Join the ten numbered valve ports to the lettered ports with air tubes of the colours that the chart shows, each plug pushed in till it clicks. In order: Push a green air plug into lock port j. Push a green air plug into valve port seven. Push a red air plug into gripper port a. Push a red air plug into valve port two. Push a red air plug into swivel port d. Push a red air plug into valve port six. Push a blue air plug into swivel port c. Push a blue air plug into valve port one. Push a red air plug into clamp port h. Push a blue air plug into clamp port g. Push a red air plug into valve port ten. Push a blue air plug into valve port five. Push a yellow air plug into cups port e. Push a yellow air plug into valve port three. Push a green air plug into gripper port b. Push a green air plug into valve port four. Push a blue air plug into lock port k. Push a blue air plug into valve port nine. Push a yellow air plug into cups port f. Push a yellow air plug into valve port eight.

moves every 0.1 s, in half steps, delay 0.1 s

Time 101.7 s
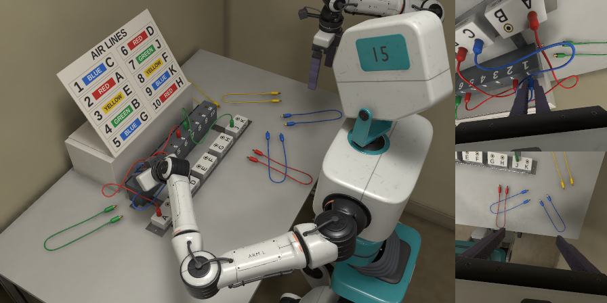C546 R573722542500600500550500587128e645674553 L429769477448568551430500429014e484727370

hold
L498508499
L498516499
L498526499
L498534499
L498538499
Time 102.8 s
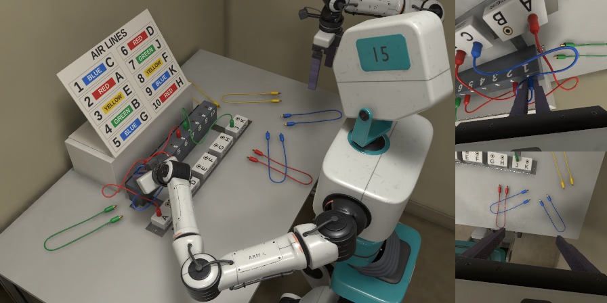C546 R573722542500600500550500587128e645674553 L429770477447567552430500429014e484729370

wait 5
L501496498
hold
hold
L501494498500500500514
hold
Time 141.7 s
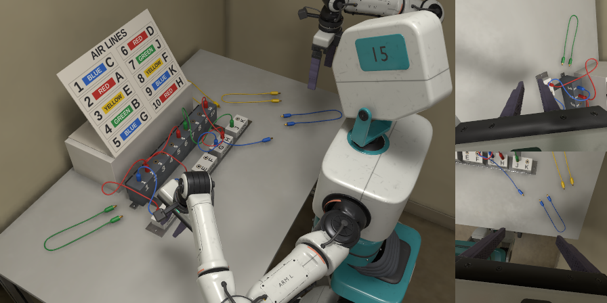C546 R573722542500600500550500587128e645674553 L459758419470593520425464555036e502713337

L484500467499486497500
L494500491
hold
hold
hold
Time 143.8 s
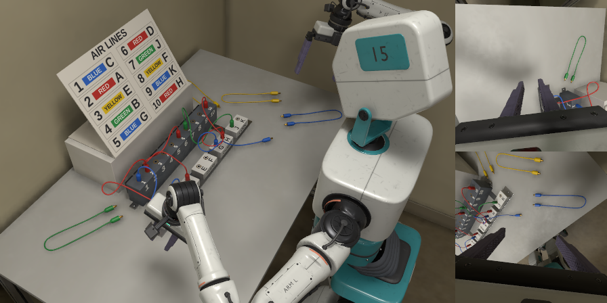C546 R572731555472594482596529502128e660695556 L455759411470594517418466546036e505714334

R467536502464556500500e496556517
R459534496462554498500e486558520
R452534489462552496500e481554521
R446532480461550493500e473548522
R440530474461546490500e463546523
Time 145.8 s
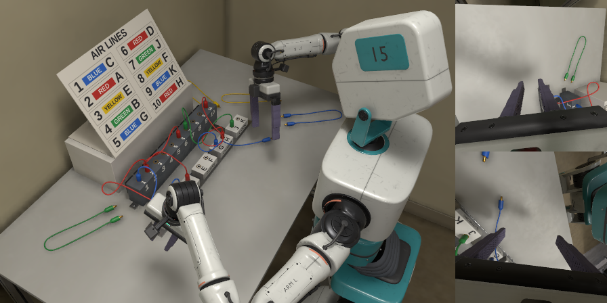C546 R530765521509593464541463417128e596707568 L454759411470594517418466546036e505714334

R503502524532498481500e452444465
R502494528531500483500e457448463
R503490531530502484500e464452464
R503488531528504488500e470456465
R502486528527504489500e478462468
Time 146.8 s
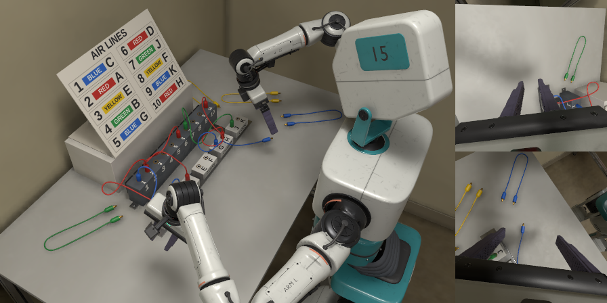C546 R532761534535593510533498406128e578684551 L455759411470594517418466546036e505713334

hold
hold
hold
R500506500492484497460
R500512500486468493460
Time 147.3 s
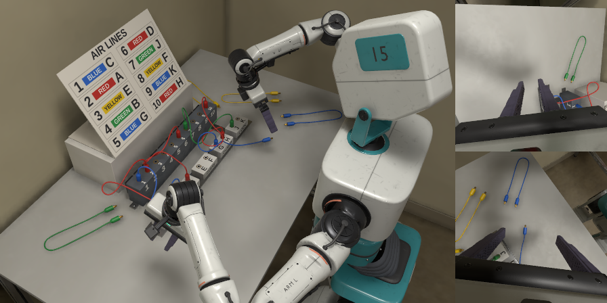C546 R532760535535593512533499406128e578682550 L455759411470594517418466546036e505714334

R500518500481456489460
R500518500476448489500
R499518502472444488460
R499518502472442488460
R500518500471440490460
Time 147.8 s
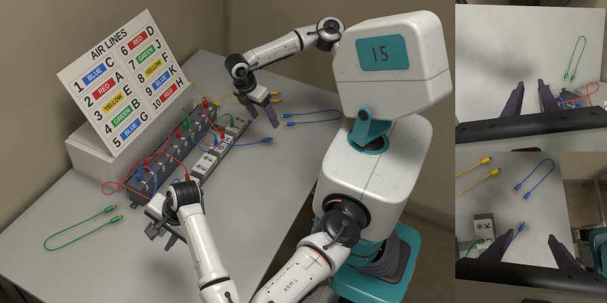C546 R532765536540591509570476433088e576689552 L455759411470594517418466546036e505714334

R500516500469440489460e490520500
R500516500469440489468
R500516500469442489500
R500516500468442490500
R500514500466442489500
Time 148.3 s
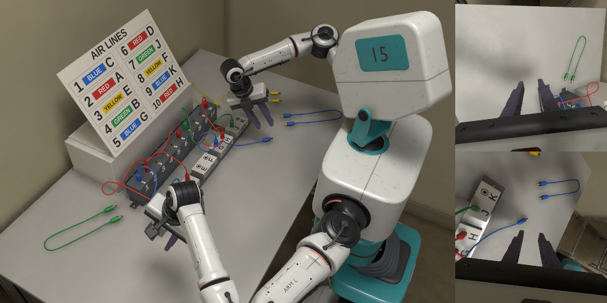C546 R532769536545589506589456490037e573695553 L455759411470594517418466546036e505714334

R500514500465442491500e488502492
R500516500465442491500e487502491
R500514500467442492500e491512496
R500516500464444492500e491520499
R500514500462444491500e490510493
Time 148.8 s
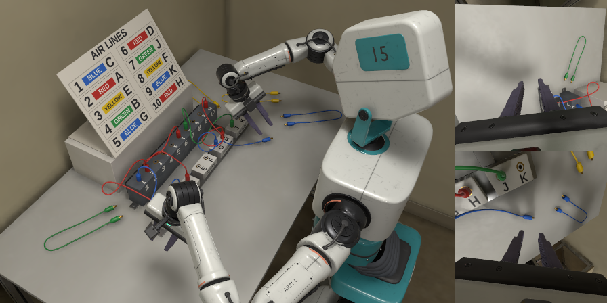C546 R532773536550587503573456552037e570699552 L454759411470594517418466546036e505713334

R500516500464444492500e488510492
R500516500463444494500e492516497
R502518501461444493500
R500518500461446493500
R500518500463450494500
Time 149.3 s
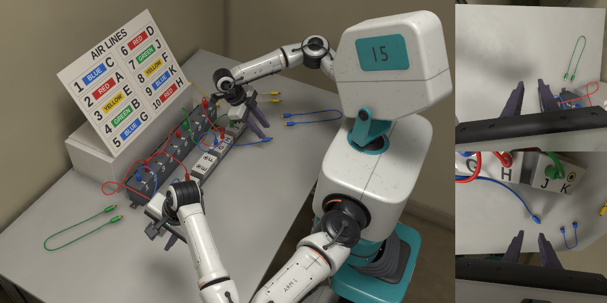C546 R532778536555584500531480593037e567704551 L455759411470594517418466546036e505714334

R500516500469458496500
R500514500475468498500
R500508500487482498500
hold
hold
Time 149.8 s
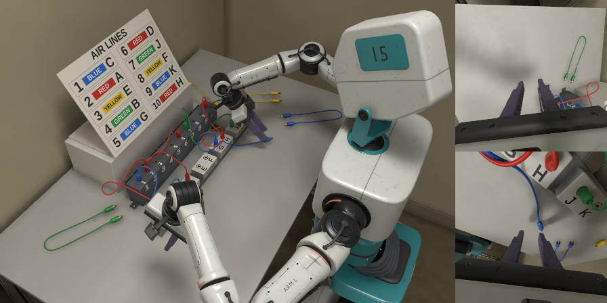C546 R532781536558582498502501600037e565710550 L455759411470594517418466546036e505714334

hold
R503500524500494500500
R507500543500490500500
R505500532
R502500511502498501500
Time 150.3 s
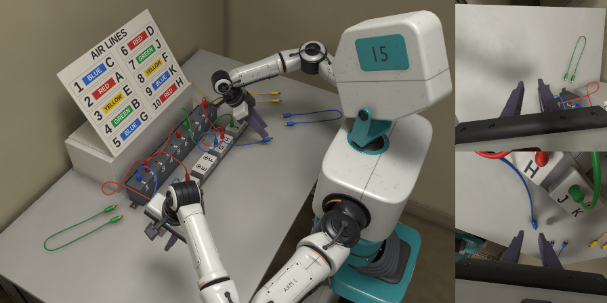C546 R533781541558582501498501600037e566710551 L455759411470594517418466546036e505714334

hold
hold
R504520501
R510538500
R512548501
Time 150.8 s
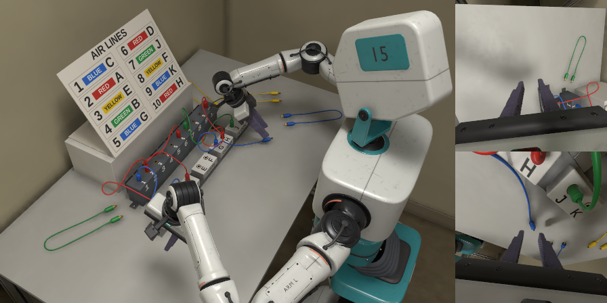C546 R533784542557582501497500600037e567710552 L455759411470594517418466546036e505714334

R507548500
R506538499e498510499
R503526499
R500512500
hold
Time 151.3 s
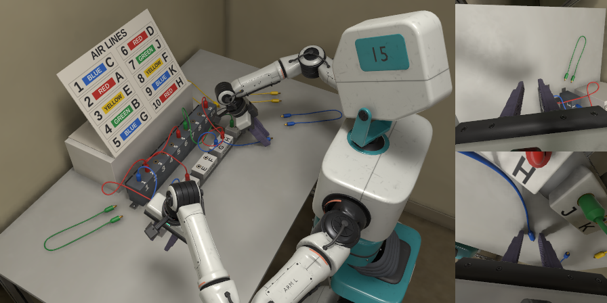C546 R535793542558582501497500600037e567714552 L455759411470594517418466546036e505714334

R498508499500500500463
hold
hold
hold
hold
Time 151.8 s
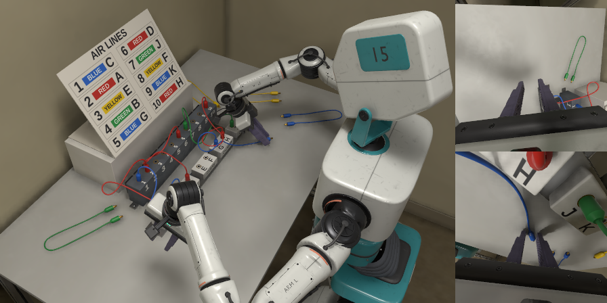C546 R535793541558582502497500600016e566715551 L455759411470594517418466546036e505714334

R502508501499500502500
hold
hold
R500480500501500503500
R495452497504502508500
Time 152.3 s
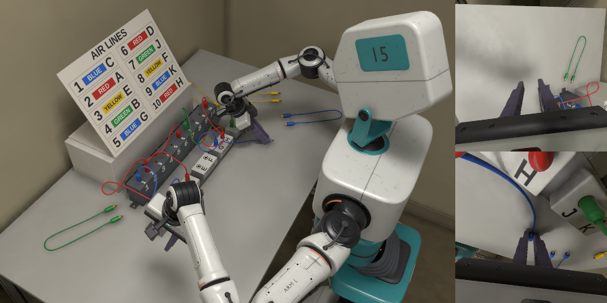C546 R535793541558582502497500600013e566715551 L455759411470594517418466546036e505714334

R477426480511504520500
R459418460517506528500
R441428445522508539500
R427442433523510545500
R421448427521512551500e492442473
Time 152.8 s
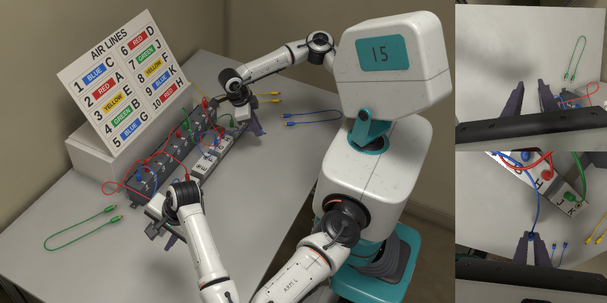C546 R525775532535593513504485599013e570701552 L455759411470594517418466546036e505714334

R420450426520512555500
R416454431520512560500
R408458440517514560500
R397464459513514562500
R388474477510512563500
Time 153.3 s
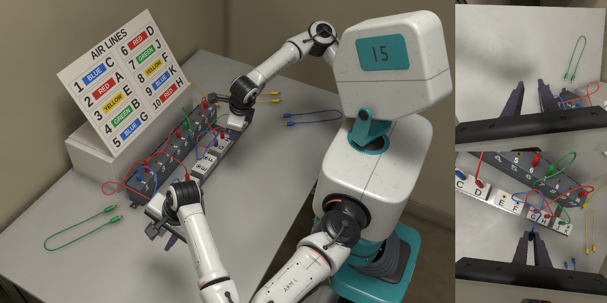C546 R501762514486594530528474593013e567688543 L455759411470594517418466546036e505713334

R384484496509510562500
R381490511507508561500
R381492515504506558500
R382496517502504554500
R391506518501504544500
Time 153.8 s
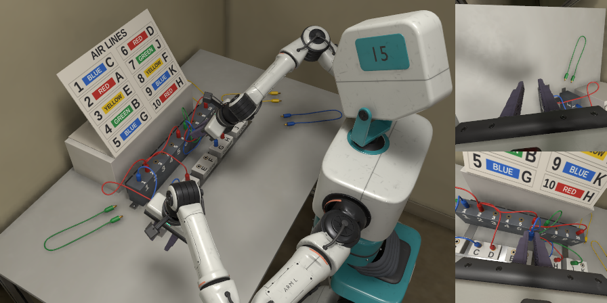C546 R469758514442572539546490588013e562688538 L455759411470594517418466546036e505713334

R407520516500502536500
R439536512500500522500e477536484
R473544508502500508500e483528489
R494528505
hold
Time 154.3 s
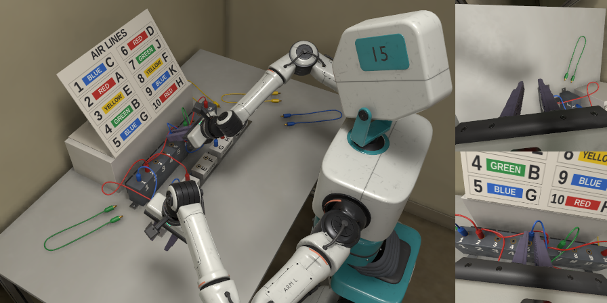C546 R451765516428557540548500587013e555698533 L454759411470594517418466546036e505713334

hold
R501502503
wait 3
R499500502
hold
hold
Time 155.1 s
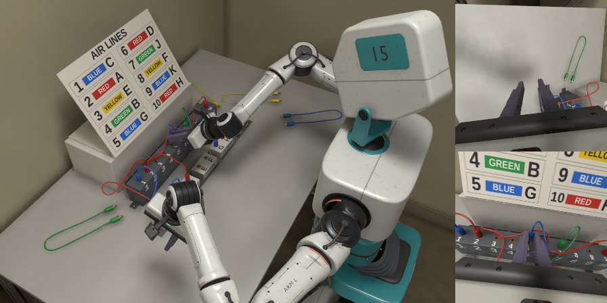C546 R452765517428557540549500587013e555699534 L455759411470594517418466546036e505713334

hold
R499510497
R499518494
R498520496
R498516499
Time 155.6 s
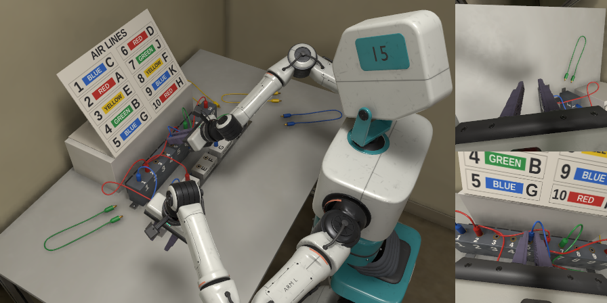C546 R451768516428557540549500587013e554700533 L455759411470594517418466546036e505713334

hold
R500508500
hold
hold
R499516502
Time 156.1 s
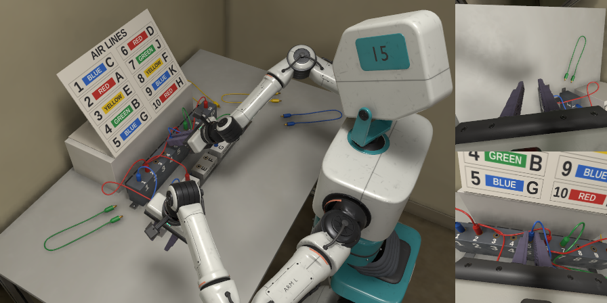C546 R451769516428557540549500587013e553701533 L455759411470594517418466546036e505713334

R500526500
R499532502
R499536502
R500530500
R500528500
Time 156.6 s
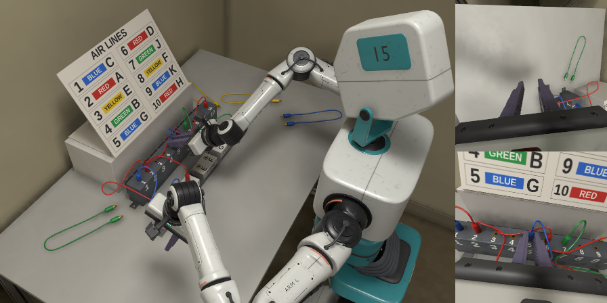C546 R451770516427555541549500587013e553703533 L455758411470594517418466546036e505713334

R499514502
R499500502
R500496500
hold
hold
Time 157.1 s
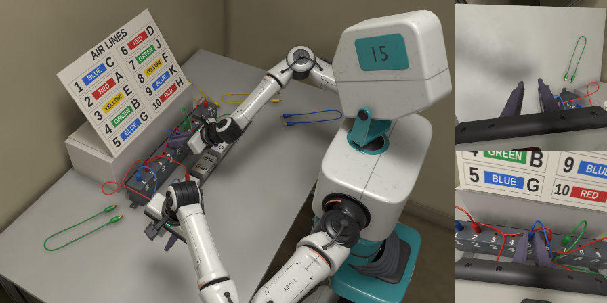C546 R451770516429558540549500587013e553702533 L454759411470594517418466546036e505714334

hold
R500496500500500500515
R500496500500500500514
hold
hold
R504498498
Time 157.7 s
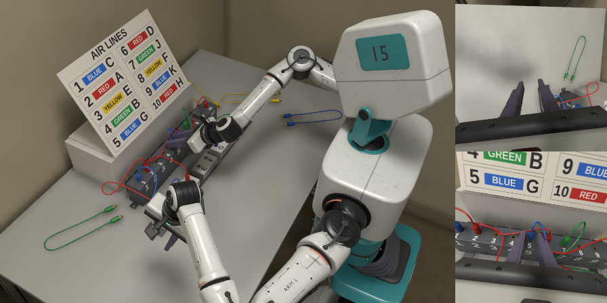C546 R451770516429558540549500587027e553702533 L455759411470594517418466546036e505713334

R520482489
R542464480498500496500
R573460475496500492500
R596466473495500489500
R611486479493500488500
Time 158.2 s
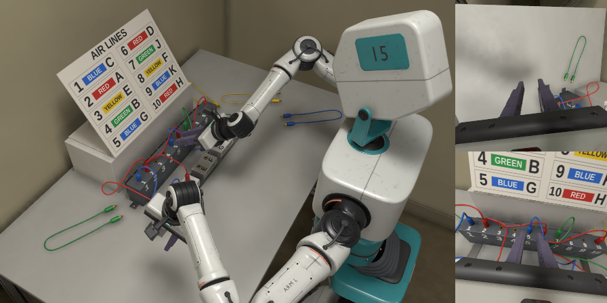C546 R463762511430561538548500588027e557695536 L454759411470594517418466546036e505713334

R618504486492502487509
R623516494489506485500
R623520501483512486500
R614524525472528488500
R601524547462544489500e564510558
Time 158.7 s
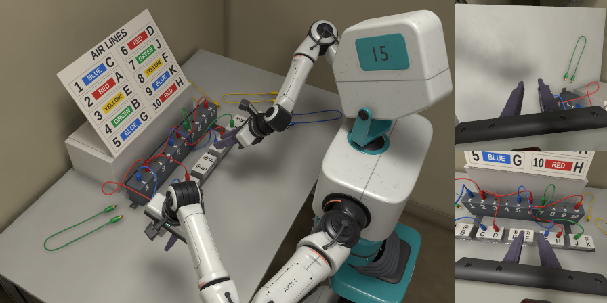C546 R495764509440572534554505584036e569689546 L455759411470594517418466546036e505713334

R583522564459552489500e571514558
R566520574459556489500e572520551
R554518578462560489500
R547516576466562489500
R545516572472562488500
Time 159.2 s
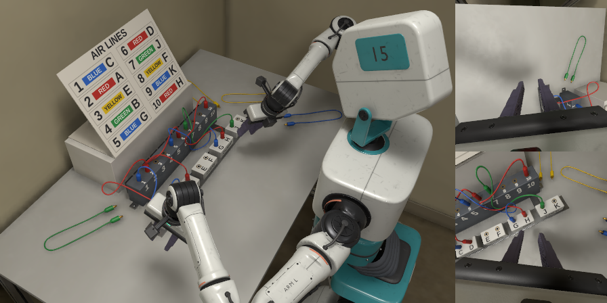C546 R515769528463588529588523541036e588693561 L455759411470594517418466546036e505714334

R544514571475562488500
R542514570477564487500
R543514568480564486500
R543514568483564486500e522506507
R543512568489566485500
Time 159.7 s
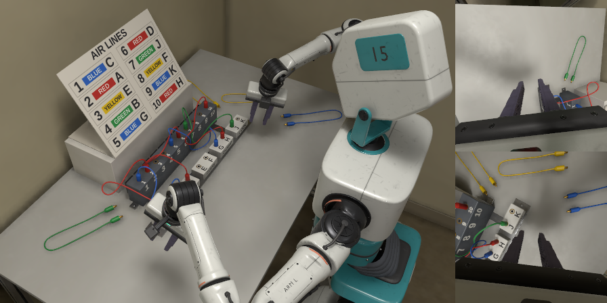C546 R527773547490597521597515479036e599699567 L454759411470594517418466546036e505714334

R542510570492566483500
R542514570495564482500
R540514573498564482500
R535512577501566481500
R529514582505564479500
